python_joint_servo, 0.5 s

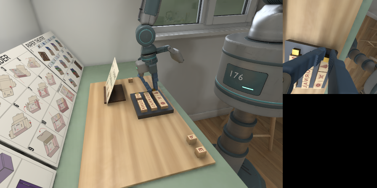R joints 34 53 112 -6 23 -100, 393 -261 40, -15 5 -99, -94 31 16, 13. Torso joints 299. Base. Camera 768 242 381, -44 -74 -51, -84 53 -4
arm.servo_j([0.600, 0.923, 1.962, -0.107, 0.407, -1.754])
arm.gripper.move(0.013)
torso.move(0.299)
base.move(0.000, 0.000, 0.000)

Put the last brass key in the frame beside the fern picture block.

arm.servo_j([0.607, 0.910, 2.000, -0.100, 0.334, -1.767])
arm.gripper.move(0.007)
